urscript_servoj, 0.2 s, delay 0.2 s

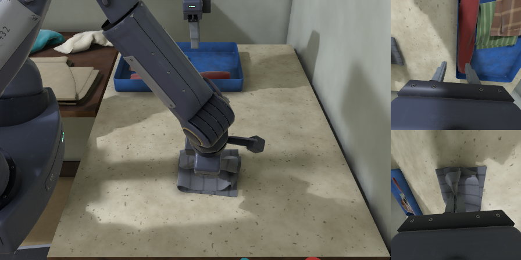R joints -29 53 -38 100 -115 -46 -35, 504 -63 51, 11 52 -85, -18 -82 -53, 4. L joints 8 30 -3 85 -15 61 -15, 516 315 162, 4 -9 -100, 18 98 -8, 46. Torso joints 487. Base. Camera 399 -711 611, 9 80 -59, 99 -11 0
servoj([-0.5086, 0.9294, -0.6708, 1.7473, -2.0092, -0.8050, -0.6149]) # right
rq_move(247) # right
servoj([0.1435, 0.5206, -0.0548, 1.4751, -0.2537, 1.0670, -0.2605]) # left
rq_move(149) # left
set_torso([0.487])
set_base([0.000, 0.000, 0.0000])

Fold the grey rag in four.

servoj([-0.4586, 0.9363, -0.6432, 1.7598, -1.9713, -0.7948, -0.6898]) # right
rq_move(244) # right
